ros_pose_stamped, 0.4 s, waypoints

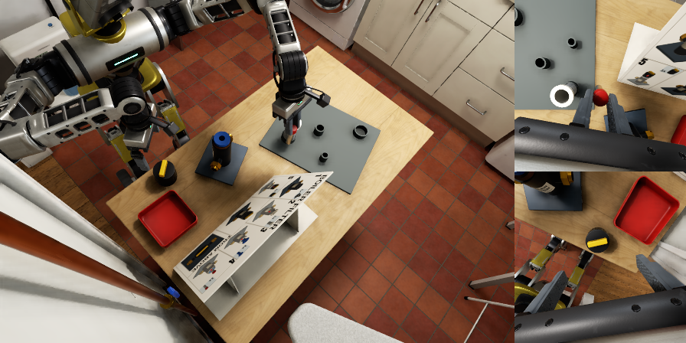R 386 -93 1058, 0 0 -100, 72 -69 0, 108. L 564 258 1062, 23 4 -97, 17 -99 0, 22. Base. Camera 855 -196 1819, -29 34 -90, 63 77 9
right_pose: {position: {x: 0.3863, y: -0.0935, z: 1.0581}, orientation: {x: -0.921, y: -0.391, z: -0.002, w: 0.000}}
right_gripper: {position: 0.1079}
left_pose: {position: {x: 0.5643, y: 0.2576, z: 1.0617}, orientation: {x: -0.989, y: -0.082, z: -0.119, w: 0.012}}
left_gripper: {position: 0.0225}
base: {forward: 0.0000, left: 0.0000, turn_left: 0.000}

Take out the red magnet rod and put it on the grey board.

right_pose: {position: {x: 0.3863, y: -0.0935, z: 1.0578}, orientation: {x: -0.921, y: -0.391, z: -0.002, w: 0.000}}
left_pose: {position: {x: 0.6446, y: 0.3665, z: 1.0029}, orientation: {x: -0.974, y: -0.192, z: -0.116, w: 0.026}}
left_gripper: {position: 0.0000}
